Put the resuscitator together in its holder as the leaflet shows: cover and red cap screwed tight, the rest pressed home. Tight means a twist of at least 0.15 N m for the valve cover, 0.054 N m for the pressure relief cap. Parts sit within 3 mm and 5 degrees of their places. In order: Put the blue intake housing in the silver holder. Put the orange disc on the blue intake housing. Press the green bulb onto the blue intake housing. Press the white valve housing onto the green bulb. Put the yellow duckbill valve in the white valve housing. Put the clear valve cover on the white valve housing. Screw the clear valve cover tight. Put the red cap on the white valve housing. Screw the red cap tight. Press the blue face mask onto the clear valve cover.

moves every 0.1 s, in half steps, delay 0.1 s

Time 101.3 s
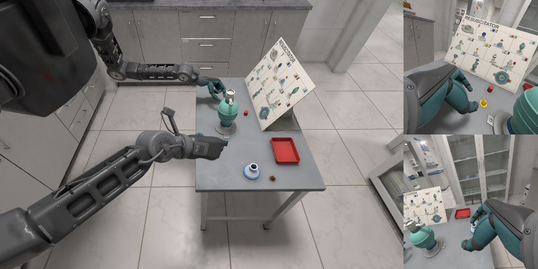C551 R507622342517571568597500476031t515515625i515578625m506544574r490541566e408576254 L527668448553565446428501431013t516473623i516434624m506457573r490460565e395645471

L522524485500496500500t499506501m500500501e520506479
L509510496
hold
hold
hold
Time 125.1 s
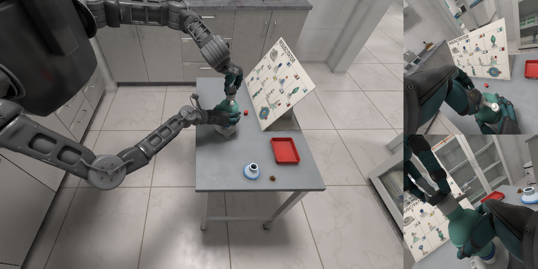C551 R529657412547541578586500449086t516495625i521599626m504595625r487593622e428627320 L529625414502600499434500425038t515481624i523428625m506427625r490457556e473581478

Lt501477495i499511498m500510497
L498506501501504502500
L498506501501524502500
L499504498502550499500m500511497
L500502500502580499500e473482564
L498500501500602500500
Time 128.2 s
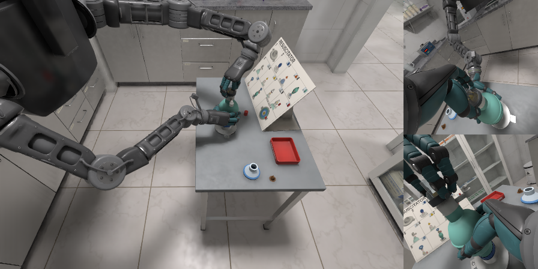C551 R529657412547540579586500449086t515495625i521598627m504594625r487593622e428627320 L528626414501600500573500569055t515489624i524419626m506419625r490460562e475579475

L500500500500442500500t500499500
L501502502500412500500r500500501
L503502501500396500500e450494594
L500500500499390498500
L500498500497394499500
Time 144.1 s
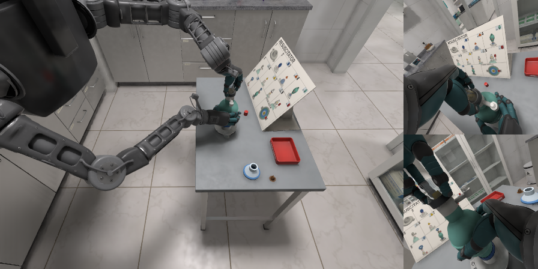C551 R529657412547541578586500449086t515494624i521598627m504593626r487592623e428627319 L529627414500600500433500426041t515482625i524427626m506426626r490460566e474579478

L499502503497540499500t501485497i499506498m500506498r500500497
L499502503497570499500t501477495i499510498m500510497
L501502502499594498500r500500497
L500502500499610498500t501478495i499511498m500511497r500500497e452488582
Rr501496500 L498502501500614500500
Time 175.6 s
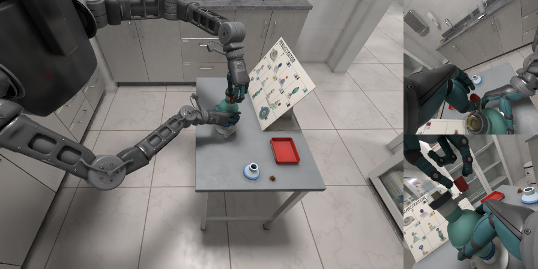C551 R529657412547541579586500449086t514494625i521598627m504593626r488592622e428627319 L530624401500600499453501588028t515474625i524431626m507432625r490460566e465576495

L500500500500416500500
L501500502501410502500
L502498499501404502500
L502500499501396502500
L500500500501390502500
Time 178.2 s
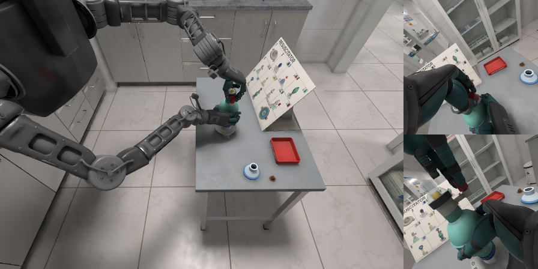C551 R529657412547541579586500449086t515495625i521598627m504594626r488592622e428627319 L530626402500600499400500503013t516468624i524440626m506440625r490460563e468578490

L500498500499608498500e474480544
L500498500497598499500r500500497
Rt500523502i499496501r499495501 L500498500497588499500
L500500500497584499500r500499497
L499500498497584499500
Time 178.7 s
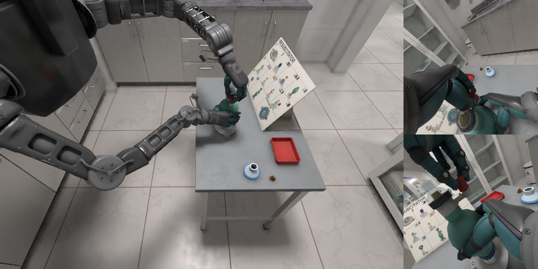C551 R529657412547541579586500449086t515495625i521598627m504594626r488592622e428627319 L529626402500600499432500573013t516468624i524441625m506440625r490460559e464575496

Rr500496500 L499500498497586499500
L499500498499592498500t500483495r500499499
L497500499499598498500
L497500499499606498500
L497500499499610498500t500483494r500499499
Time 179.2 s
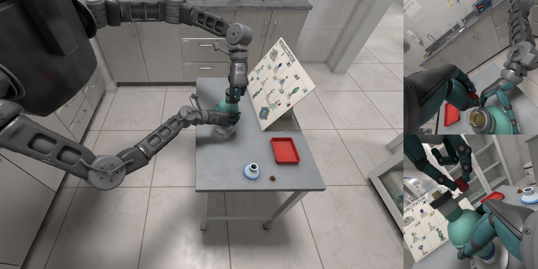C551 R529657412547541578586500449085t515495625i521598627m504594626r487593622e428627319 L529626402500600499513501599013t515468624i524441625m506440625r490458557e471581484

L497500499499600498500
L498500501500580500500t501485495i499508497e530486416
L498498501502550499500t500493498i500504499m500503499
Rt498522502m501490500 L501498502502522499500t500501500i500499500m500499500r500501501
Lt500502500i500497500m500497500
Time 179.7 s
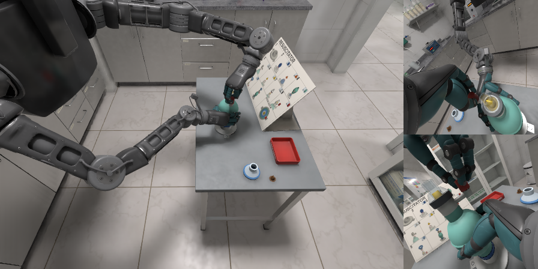C551 R529657412547541578586500449085t515495625i520598627m504594626r487593622e428627319 L529626402500600498572502569014t515469624i524441625m506440625r490457556e477579467

Lt500504500i500495500m500495500
Lt500506500i500492500m500493500r500501503
Lt501505500r500501505
Lt501502500r500501506
Lt500499500r500501506
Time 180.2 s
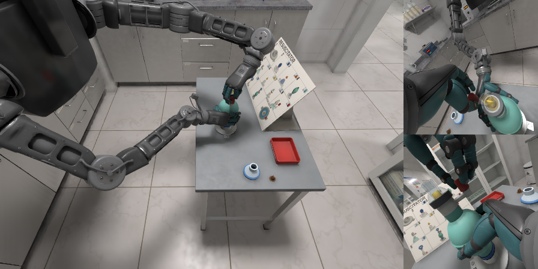C551 R529657412547541578586500449085t515495625i521598627m504594626r487593622e428627319 L529626402500600498573501569029t515476625i524433625m506432625r490459560e477579467

L500494500500482500500
L500486500500458500500
L501486502503428501500r500500501
L501494502501406502500e464500595
L501498502501394502500
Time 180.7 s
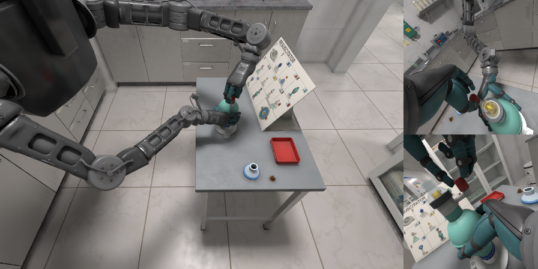C551 R529657412547541579586500449085t515495625i521598627m504594626r487593622e428627319 L529624402500600500544500590028t515475625i524432625m506432625r490460566e473580480

L501500502498394501500
L500500500498400501500
L500500500498408501500
L500500500500414500500e482474532
L500500500500416500500
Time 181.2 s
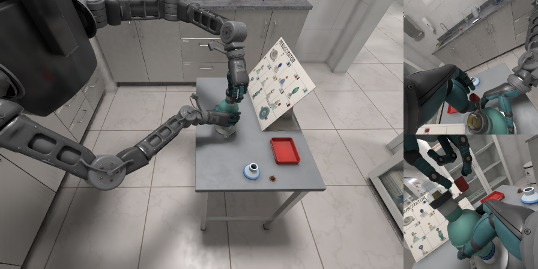C551 R529657412547541579586500449085t515496625i521598627m505594626r487593622e428627319 L529624402500600499459501591028t515475625i524432625m506432625r490460566e465576495

L500500500501416502500e495496508
L500500500499414503500
Rt497522502i501495501m500489499r501495500 L500500500501406502500
L501500502500400500500
L501500502500394500500e534502444
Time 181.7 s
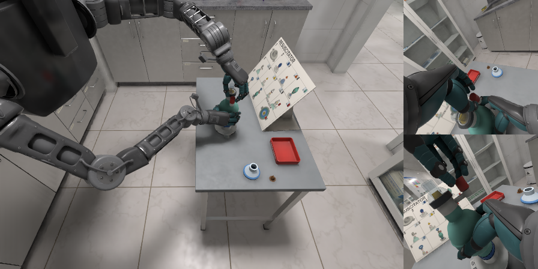C551 R529657412547541579586500449085t515496625i521597627m504594626r487593622e428627319 L529624402500600499407500537028t515475625i524432625m506432625r490460566e466576493

L500502500501390502500
L500506500503404501500
L500514500503424501500
L499514503503456501500
hold
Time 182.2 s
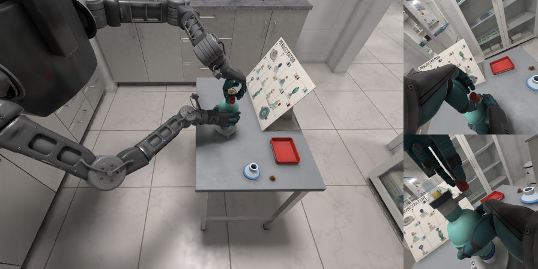C551 R529657412547541579586500449085t515496625i522597627m504595626r488593622e428627319 L530626402501600498409500459028t515475625i524432625m506432625r490460566e473579478

hold
hold
L502502499501500502500
L504502499t500494500i500505500m500505500
hold
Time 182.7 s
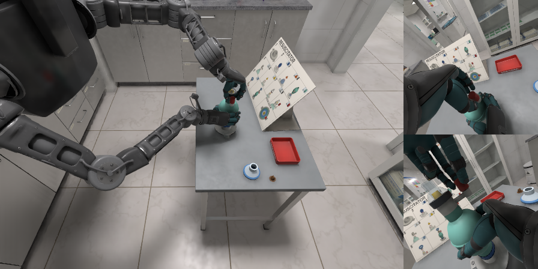C551 R529657412547541579586500449085t515496625i522597627m504595626r488593622e428627319 L530626402500600498410499457028t515475625i524432625m506432625r490460566e474579477

L502500499i500505500m500505500
Lt500500499i500505500m500505500
Lt500501500i500505500m500505500
Li500505500m500505500
L500500500500504500500i500506500m501500500
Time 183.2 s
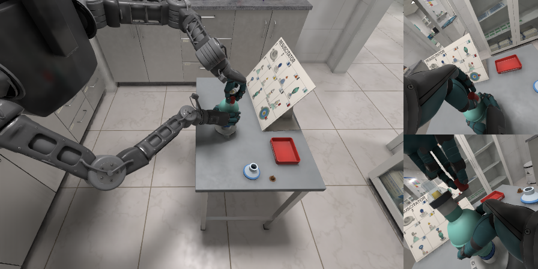C551 R529657412547541579586500449085t515496625i522597627m504595626r488593622e428627319 L530626402500600499410499457017t515472624i524440626m506440626r490460566e474579477

L500500500500524500500t501494499i499502499m500501499e494492517
L500500500500550500500t501487497i499503498m500504498r500499498
L501500502500578500500t501486496i499504498m499506498r500500497
L500502500497600499500t501486496i499506498m500506497r500500497e465492571
L498500501497610499500t501485496i498507498m500507497r500500497
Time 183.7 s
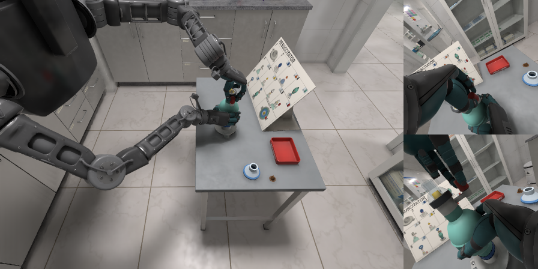C551 R529657412547541579586500449085t515496625i522597627m504595626r488593622e428627319 L530626402499600499400499496014t515470624i524441625m506441625r490460563e469577488

L498500501497610499500t501484495i498508497m500508497r500500497e471484552
L500500500497600499500r500500497
L500500500497590499500t500484495r500499497
L500500500497584499500r500499497e497502503
L500500500497584499500
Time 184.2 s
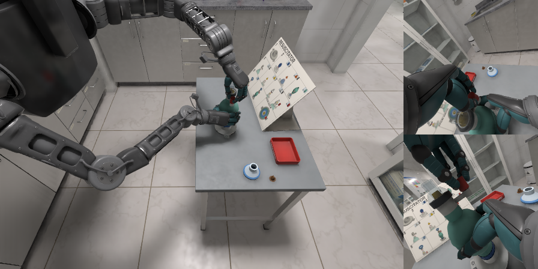C551 R529657412547541579586500449085t515496625i522597627m504595626r488593622e428627319 L530626402500600500428500569013t516469624i524442625m506441625r490459559e465575496

L500500500497584499500r500499498
L499502498498590501500
L499502498498600501500e530534439
L499502498499608498500
L497502499499612498500
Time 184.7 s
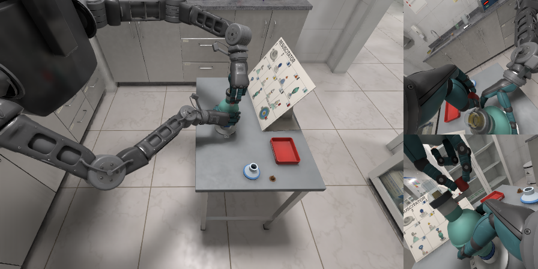C551 R529657412547541579586500449085t515496625i522597627m504595626r488593622e428627319 L530627402500600499507501600013t516469624i524442625m506441625r490458556e470581484

L497500499500604500500
L498500501500586500500
L498500501500560500500t499491497i499504498m500504498
L498500501502530499500t500499500i500501500m500501500
Lt500502500i500498500m500498500
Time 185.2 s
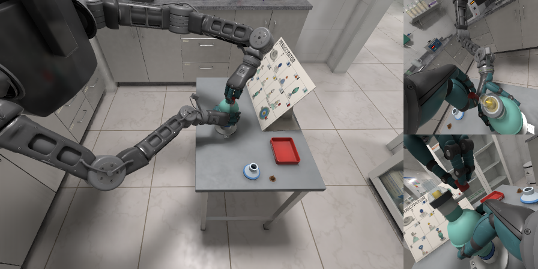C551 R529657412547541579586500449085t515496625i522597627m504595626r488593622e428627319 L529627401499600498570502572013t516470624i524442625m506441625r490458556e477581467

Lt500503500i500496500m500496500
Lt500506500i500491500m500491500r500501502
Lt499506500m500492500r500501505
Lt499502500m500495500r500502506
L501500502t500499500r500501506
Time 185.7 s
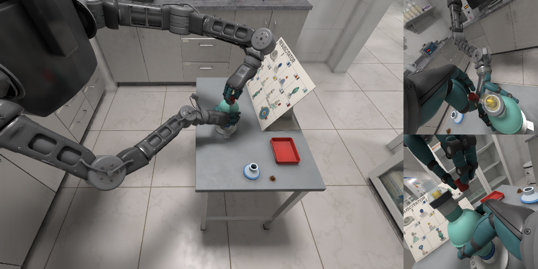C551 R529657412547541579586500449085t515496625i522597627m504595626r488593622e428627319 L529627401499600499572501569028t516476625i524433625m506433625r490459559e477581465

L501496502500490500500t500498500r500501505
L501488502500466500500r500500503e493494539
L501486502501438502500e482496569
L501490502503412501500e469500591
L500498500501396502500e459504599
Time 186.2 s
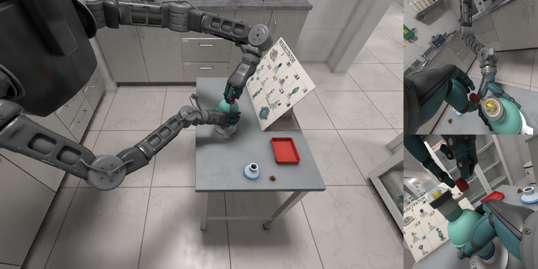C551 R529657412547541579586500449085t515496625i522597627m504595626r488593622e428627319 L530625402499600499549501587029t515475625i524432625m506431625r490460566e474580477

L500498500500392500500
L503500501500396500500
L502500499500406500500
L500500500498412501500
L500500500498416501500
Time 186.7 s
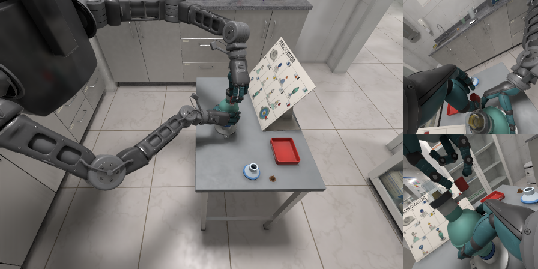C551 R529657412547541579586500449085t515496625i522597627m504595626r488593622e428627319 L530625402499600500471500596029t515475625i524432625m506431625r490460566e466579492

Ri499497501r501494501 L500498500500416500500
L499498498500416500500
L500500500500410500500
Rm500489500r500495500 L503500501501402502500
L503500501503394501500
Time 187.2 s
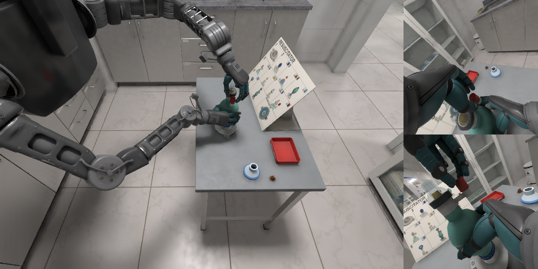C551 R529657412547541579586500449085t515496625i521599626m504595626r488593623e428627319 L530624402500600499409500542029t515475625i524432625m506431625r490460566e466577493

L500500500503390501500
L500504500502398499500e537504428
L500514500503418501500
L501514502503446501500
L498510501
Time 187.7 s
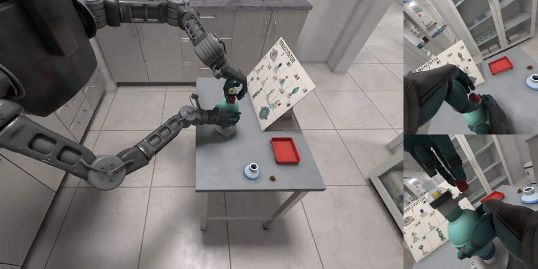C551 R529657412547541579586500449085t515496625i521599626m504595626r488593622e428627319 L530626402500600498408499462029t515475625i524432625m506431625r490460566e474579478

hold
hold
Lt500498500i500501500m500501500
Lt500494500i500505500m500505500
hold
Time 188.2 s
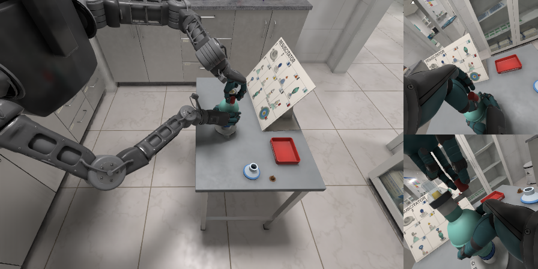C551 R529657412547541579586500449085t515496625i521599626m504595626r488593622e428627319 L530626402500600499410499457025t515473625i524433625m506433625r490460566e474579477

Lt500495500i500505500m500505500
Lt500495500i500505500m500505500
Lt499500500i500505500m500505500
Li500506500m500501500
L500502500500514500500t500493498i499502499m500502499
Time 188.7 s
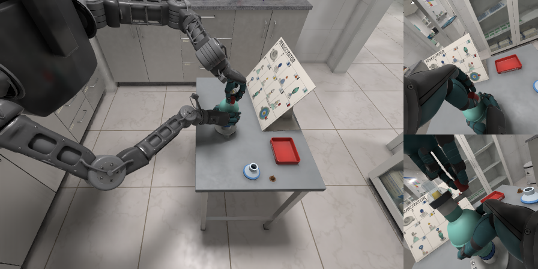C551 R529657412547541579586500449085t515496625i521599626m504595626r488593622e428627319 L530626402500600499410499457016t515471625i524440626m507439626r490460566e474579477

L501502502500538500500t501485495i499503498m500504497r500499498
L501502502500568500500t502481495i499505498m499507497r500500497
L501500502498594501500t501485496i499505498m499506498r500500497e467490570
L500500500497608499500t501485496i499507498m499507498r500500497
L500500500497610499500t501484494i498508497m500508496r500500497e467484560
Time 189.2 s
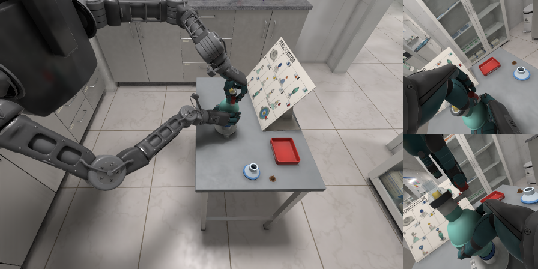C551 R529657412547541579586500449085t515496625i521599626m504595626r488593622e428627319 L530627402499600500401499517013t516467624i524440625m506439625r490460562e468578490

L500500500497604499500t501483494
L500500500497594499500r500499497e483488528
L500500500496588500500
L500500500496586500500
L502500499497584499500m500508497r500499498
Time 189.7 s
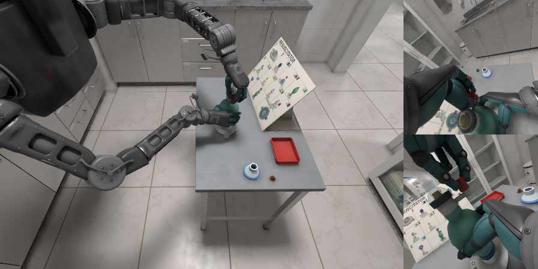C551 R529657412547541579586500449085t515496625i521599626m504595626r488593622e428627319 L530627402499600500446500584013t516467624i523440625m506439625r490458558e465576495

L499500498497586499500
L499500498497592499500
L499500498498600501500
L499500498498606501500
L497500499497610499500
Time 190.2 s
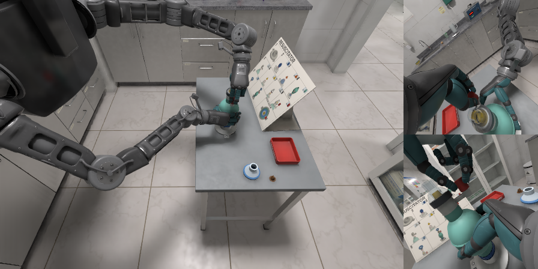C551 R529657412547541579586500449085t515496625i521599626m504595626r488593622e428627319 L530627402499600499526501597013t516467624i523440625m506439625r490458557e472581481

L497500499499596498500
L497498499500576500500t500486496i499506498m500506498r500499499
L497498499503544501500t500495498i500502499m500502499
L498498501503518501500t500501500i500499500m500499500r500501500
Lt500503500i500497500m500497500r500501501
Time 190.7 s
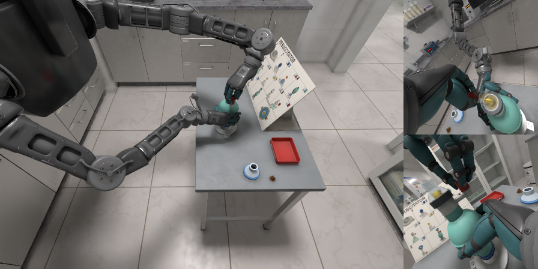C551 R529657412547541578586500449085t515496625i521599626m504595626r488593622e428627319 L529627402499600499572502569015t516469624i524440625m506438625r490457556e477581465

Lt500504500i500495500m500495500
L499500498500500500500t500506500i500493500m500494500r500501504
Lr500501505
Lt499502500m500498500r500502506
L501500502500498500500r500501505
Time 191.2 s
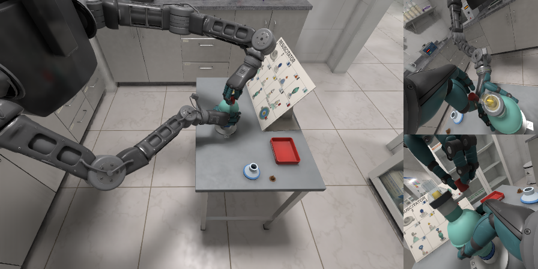C551 R529657412547541579586500449085t515496625i521599626m504595626r488593622e428627319 L529627402499600499573502569029t515475624i524432625m506432625r490459562e477581465

L503494501502478499500r500500504e495494526
L503486501502452499500
L501486502503422501500
L501494502501402502500r500500501e461502600
L500498500500394500500
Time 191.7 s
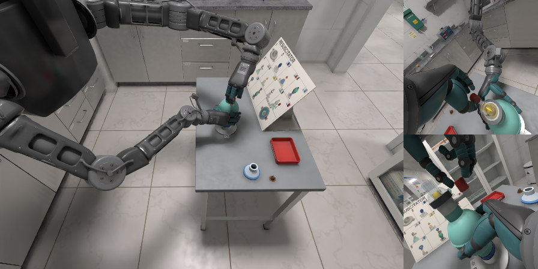C551 R529657412547541579586500449085t515496625i521599626m504595626r488593622e428627319 L530625402499600500540500591028t515475624i524432625m506432625r490459565e475580474

L500500500500394500500
L500500500498402501500
L500500500498410501500
L500498500500414500500
L500498500500416500500
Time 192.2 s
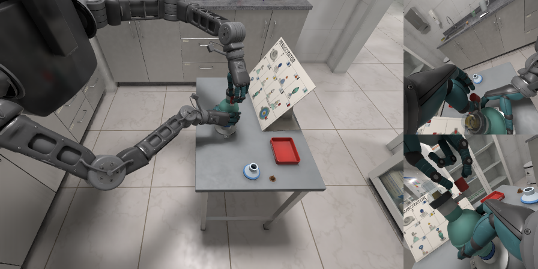C551 R529657412547541579586500449085t515496625i521599626m504595626r488593622e428627319 L530625402499600500450500587028t515475624i524432625m506432625r490459566e465577495

L500500500500416500500
L500502500501412502500
L500500500501406502500
L501500502503398501500
L501500502503392501500
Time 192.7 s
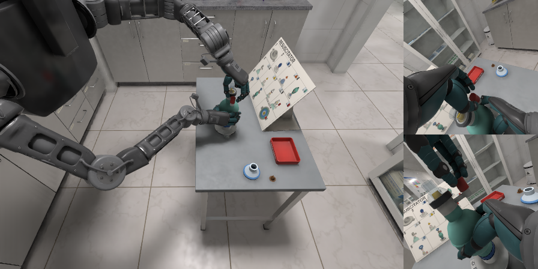C551 R529657412547541579586500449085t515496625i521599626m504595626r488593622e428627319 L530625402499600499403499525028t515475624i524432625m506432625r490459566e467577492

L502502499503392501500e539506427
L500510500503408501500
L500514500504432500500
L499514503503462501500
hold
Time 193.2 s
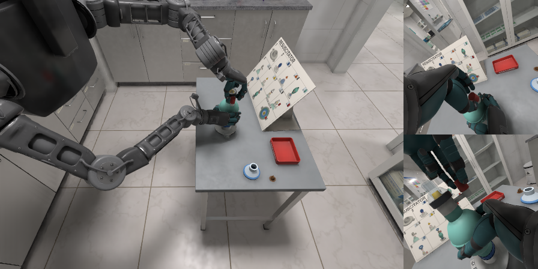C551 R529657412547541579586500449085t515496625i521599626m504595626r488593622e428627319 L530627402500600498409499458028t515475624i524432625m506432625r490459566e474579477

hold
hold
Lt500494500i500504500m500505500
hold
Li500504500m500505500
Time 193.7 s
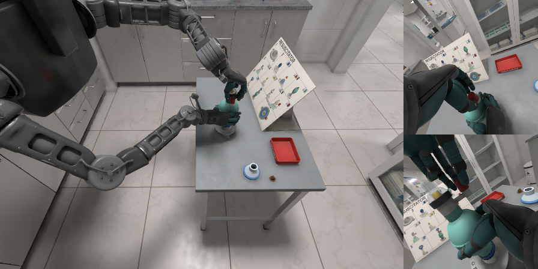C551 R529657412547541579586500449085t515496625i521599626m504595626r488593622e428627319 L530627402499600499410499457021t515471625i524435625m506435625r490459566e474579477

Li500504500m500505500
Lt500501500i500504500m500505500
Li500504500m500505500
Li500504500m500501500
Li500504500
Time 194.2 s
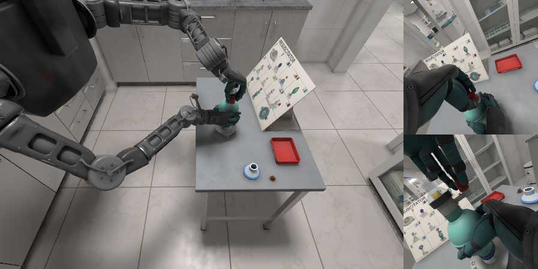C551 R529657412547541579586500449085t515496625i521599626m504595626r488593622e428627319 L530627402499600499410499457017t515472625i524440625m506441626r490459566e474579477

L500500500500504500500i500505500
Ri501495501 L499500498500526500500t501493498i499502499m500504498
L499500498499554498500t501488497i499503498m500506498r500500497
L500500500499582498500t501485496i499504497m500507497e473486564
L501498502497600499500t501485496i499506498r500500497
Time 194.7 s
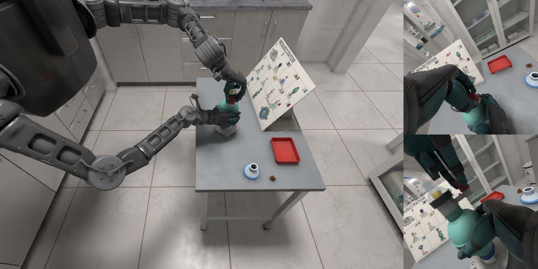C551 R529657412547541579586500449085t515496625i521597627m504595626r488593622e428627319 L530627402499600499401499489014t515470624i524441625m507442625r490459564e471578484

L500498500497610499500t501484496i499507498m499507497r500500497
L498500501497608499500t501483495i498508498m499508497e469486553
L500500500497600499500m499509496r500500497
L502498499497590499500i498509497r500499497
L500500500496586500500
